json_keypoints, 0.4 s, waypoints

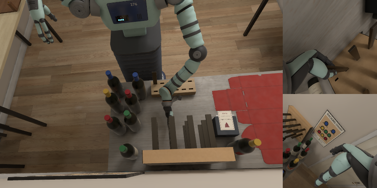R 329 -237 687, 0 0 -100, 100 0 0, 81, tips 13 -10 103, 18 89 104, 3 90 105. L 561 178 100, 97 -1 26, -26 0 97, 6, tips 13 -27 104, 17 -45 105, 3 -46 105. Base. Camera 797 129 1140, -39 -10 -91, 2 99 -12
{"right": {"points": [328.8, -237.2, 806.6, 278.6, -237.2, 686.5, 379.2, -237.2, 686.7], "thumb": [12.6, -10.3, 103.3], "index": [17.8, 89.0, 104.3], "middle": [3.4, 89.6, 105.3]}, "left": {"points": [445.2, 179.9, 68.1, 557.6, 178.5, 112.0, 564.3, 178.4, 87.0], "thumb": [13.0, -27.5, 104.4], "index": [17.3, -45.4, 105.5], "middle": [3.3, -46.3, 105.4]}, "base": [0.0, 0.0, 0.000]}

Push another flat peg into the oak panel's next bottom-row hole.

{"right": {"points": [328.8, -237.3, 806.5, 278.7, -237.4, 686.5, 379.3, -237.4, 686.6]}, "left": {"points": [454.9, 179.3, 68.6, 568.0, 178.1, 109.8, 573.3, 178.0, 90.5], "thumb": [12.0, -32.5, 103.4], "index": [17.6, -41.2, 103.9], "middle": [3.4, -45.8, 104.7]}, "base": [0.0, -0.2, 0.000]}
